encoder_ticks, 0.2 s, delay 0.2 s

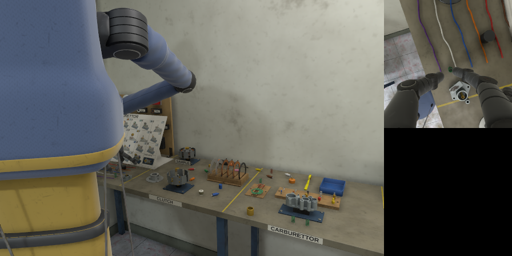R joints 71 25 -103 97 -63 -25 -146, 699 -13 57, 13 8 -99, 56 -83 0, 70, tips 0 -20 177, 15 19 178, -15 126 155. Torso joints 928. Base. Camera -858 -369 632, 97 -7 -22, -8 -100 -4
2858,2330,870,3151,1332,1762,387,70,0,-20,177,15,19,178,-15,126,155,928,0,0,2048

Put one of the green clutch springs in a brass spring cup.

2852,2328,868,3135,1345,1762,372,70,0,-20,176,15,19,178,-15,126,156,928,0,0,2048
